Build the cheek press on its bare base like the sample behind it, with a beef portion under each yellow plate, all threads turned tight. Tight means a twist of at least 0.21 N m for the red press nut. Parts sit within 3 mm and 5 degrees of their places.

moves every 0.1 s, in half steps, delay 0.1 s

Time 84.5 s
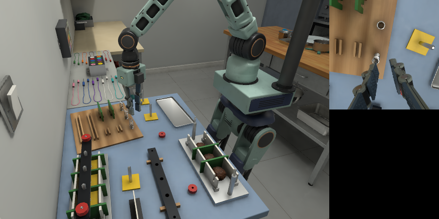C532 R467617445500600500567500574026e533490448

R419500569500532502500
R419502567500532502500
R426504562500530500500
R436506554500526500500
R452512540500520502500
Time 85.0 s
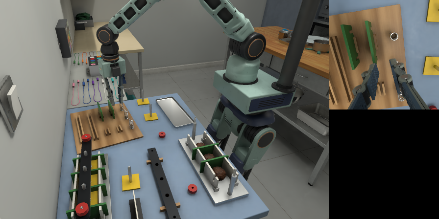C532 R443618464500600500588500548026e516503454

R471518523502512502500
R488516510
R498510502
R500504500500500502500
hold
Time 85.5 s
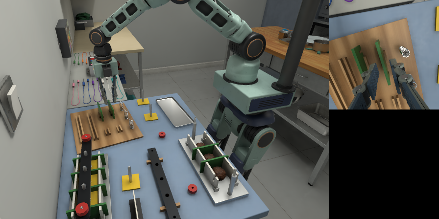C532 R438621469500600501591500541026e513507455

hold
hold
R498514500500498500500
R498526500
R498530500500498500500
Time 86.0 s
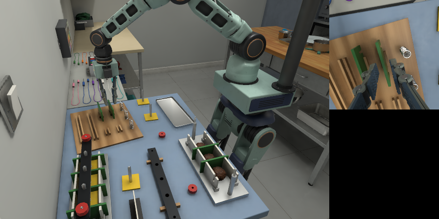C532 R438624469499600501591501542026e512509455

R498526500
R500516500
R500508500
hold
hold
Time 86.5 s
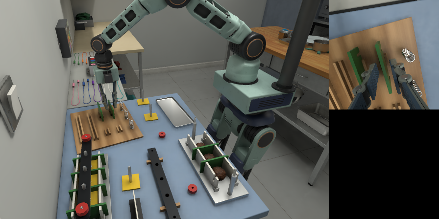C532 R437628469499600500591501542026e510510455

R500500500500500500474
hold
hold
hold
hold
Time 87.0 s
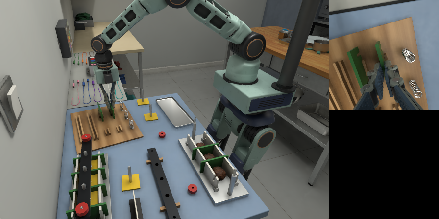C532 R437628469499600500591501542005e510510455

hold
hold
hold
R500484500
R500466500
R500446500
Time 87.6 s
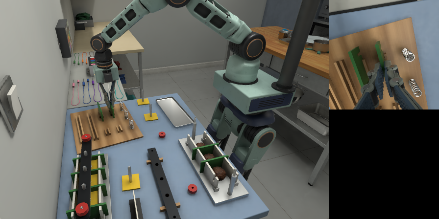C532 R437625469499600500591501542004e512509455

R505434497500498500500
R532436479500486500500
R563448462500472500500
R582460451500466498500
R584470450500464498500
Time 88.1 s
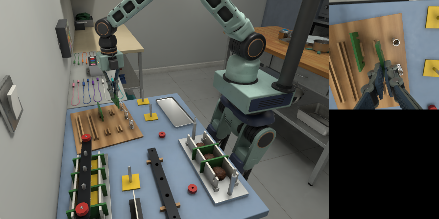C532 R447611464498600500584502554004e521498454

R582478449500462498500
R584480450500462498500
R586480450500462498500
R586480448500462498500
R584480448500462498500
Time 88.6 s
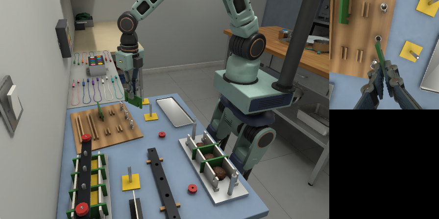C532 R472604448498600500557501582004e543482454

R584480448500464498500
R584480450498464498500
R584480450498462498500
R584482450500462498500
R584482450500464498500
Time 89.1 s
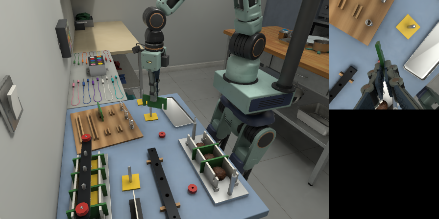C532 R495599434498600500525501597004e561474459

R584482448500464498500
R584484448500462498500
R582490449500462500500
R584498450498464500500
R582516449498464498500
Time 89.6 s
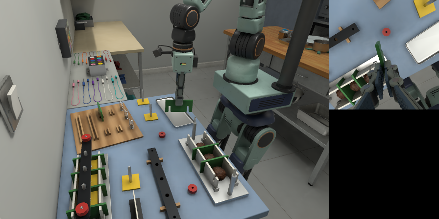C532 R516596422497600500493500600004e571471463

R577532453500466498500
R562550462500474498500
R541562475498482498500
R518560489
R507548497498498500500
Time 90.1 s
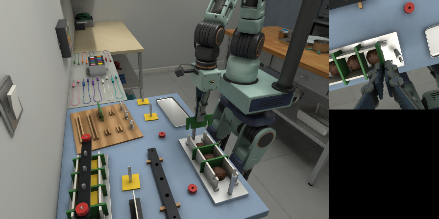C532 R532608412499600499469500595004e571472459

R502528500
R500512500
R498504500
hold
R500500500
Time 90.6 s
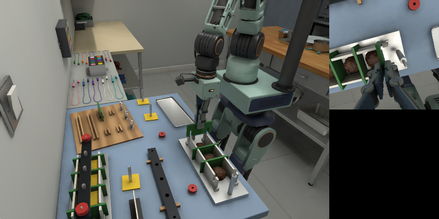C532 R532613411499600498469501595004e567474454

hold
R500502500
R500510502
R500520502502500500500
R500526502
R498526500
R500526500
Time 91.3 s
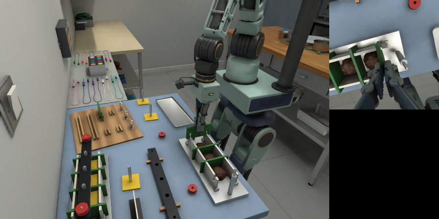C532 R532617412498600499469500595004e565475451

R500526500
R500526500
R500526500
R500524500
R500520500
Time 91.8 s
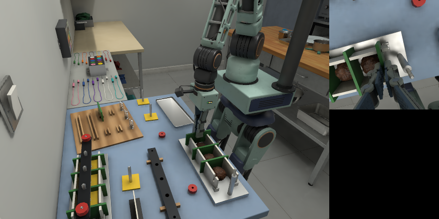C532 R532624412499600499469500595004e561478445

R500512500
R500504500
R500502500
hold
hold
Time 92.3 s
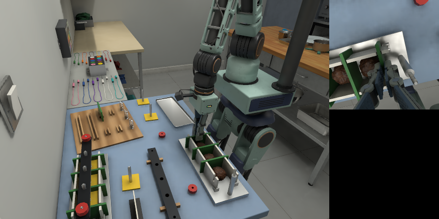C532 R532627412499600499469500595004e559479443

R500502500500500500510
R500500500500500500508
hold
R500500500
hold
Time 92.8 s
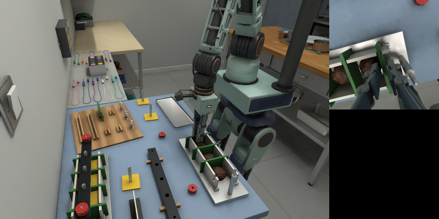C532 R532627412499600499469500595016e559479443

hold
hold
hold
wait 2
R500480500500500500512
R500456500
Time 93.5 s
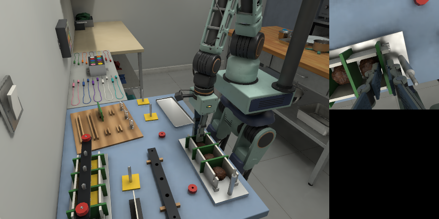C532 R532627412499600500469500595014e559479443

R500430500
R498414502
R486414508500504500500
R471428515500512500500
R443464526500524500500
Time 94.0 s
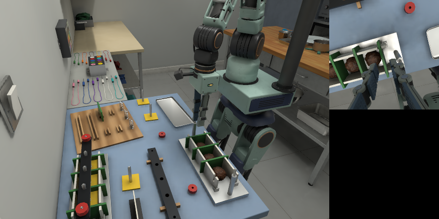C532 R530607413498600499471501596026e570473457

R418496538500532498500
R405512546500536498500
R405514546500538500500
R407514546502538502500
R407514546502538502500
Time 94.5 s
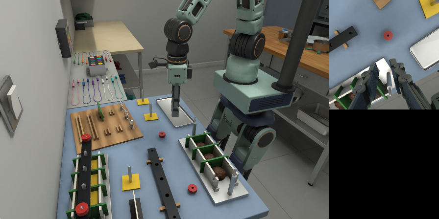C532 R505606425499600499506501600026e560475456

R407514546500538500500e448522475
R407514546500538502500e445524476
R407514544502536502500
R407514546502538502500
R405514546500538502500
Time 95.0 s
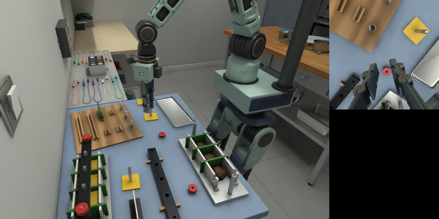C532 R482610436499600500537500593026e548480451

R405512546500536502500
R407512544500536502500
R407514546500538502500
R409514545500536502500
R407514544500536502500
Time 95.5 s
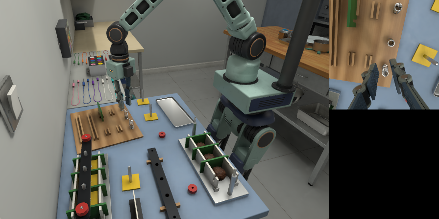C532 R456613449499600500567501574026e530491450

R407514544500538500500
R409514545500538500500
R415514542502534502500
R426514538501528504500
R447520525500520502500
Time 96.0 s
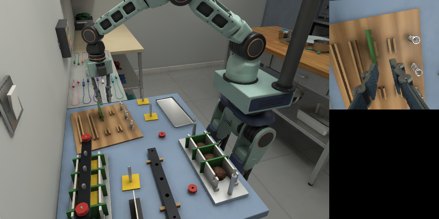C532 R431618462500600501589500546026e510511453

R467524516500512502500
R484518507500506502500
R496508499
R500504498
hold
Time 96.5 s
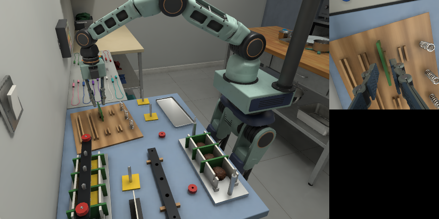C532 R426622464499600500591500541026e506517455

hold
hold
R500512500500498500500
R500526500
R500530500500498500500
R500524498
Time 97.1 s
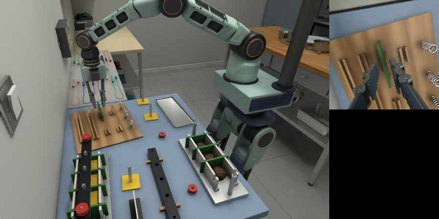C532 R426625464500600500591500542026e505519455

R500516500
R500508500
hold
hold
R500500500500500500474
hold
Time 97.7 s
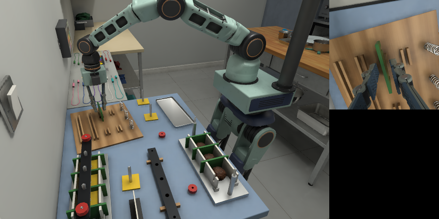C532 R426628464499600500591501542026e505520454

hold
hold
hold
hold
hold
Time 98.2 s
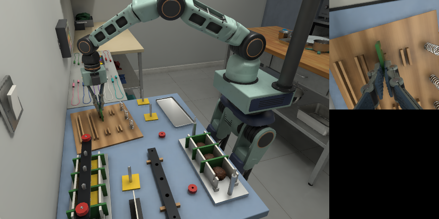C532 R426628464499600500591501542005e505520454

hold
R500484500
R502468498
R509452494500496500500
R524448482500492500500
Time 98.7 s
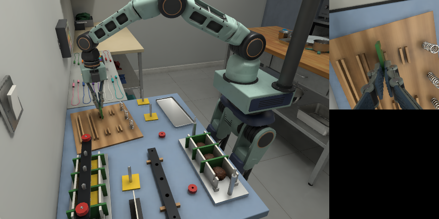C532 R427622463499600500590501543004e507516454

R547460462500484500500
R571474441500476500500
R583484433502472498500
R585486432502470498500
R583488433500472498500
